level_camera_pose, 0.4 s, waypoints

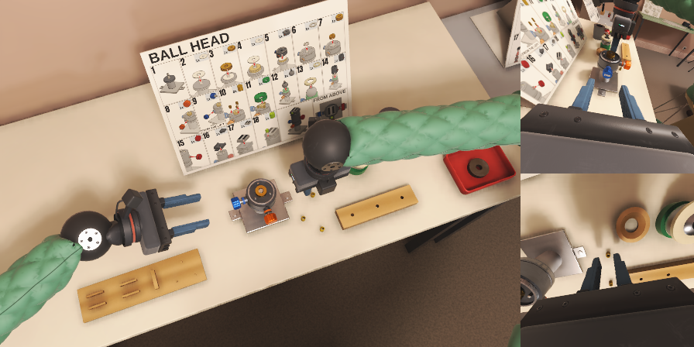R 117 901 332, 0 100 0, 94 0 34, 23. L -121 843 260, 88 35 32, 35 0 -94, 45. Camera 950, 0 93 37, 100 0 0
R529725333500600500594500534023 L470711315588535532535500406045

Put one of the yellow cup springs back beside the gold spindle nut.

R530732333
